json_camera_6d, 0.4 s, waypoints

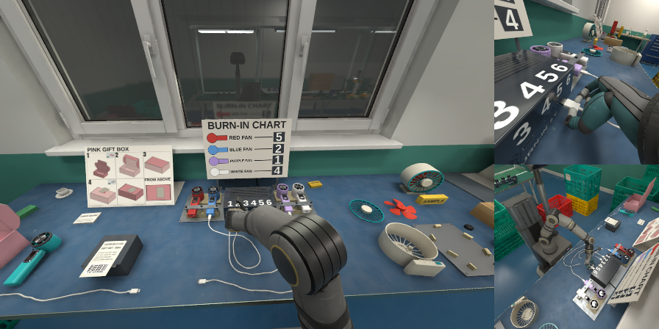R 68 235 711, 0 39 92, 100 -5 2, 5, tips 15 26 90, 15 49 92, 6 38 53. Base. Camera 617, 0 -85 -53
{"arm": {"position": [0.068, 0.235, 0.711], "rotation": [-0.058, -0.918, 0.392, 0.998, -0.054, 0.020], "gripper": 0.005, "thumb": [0.015, 0.026, 0.090], "index": [0.015, 0.049, 0.092], "middle": [0.006, 0.038, 0.053]}, "base": [0.000, 0.000, 0.000]}

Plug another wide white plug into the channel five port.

{"arm": {"position": [0.068, 0.231, 0.718], "rotation": [-0.058, -0.918, 0.392, 0.998, -0.054, 0.020], "gripper": 0.000, "thumb": [0.016, 0.037, 0.085], "index": [0.017, 0.039, 0.085], "middle": [0.006, 0.038, 0.053]}, "base": [0.000, 0.000, 0.000]}
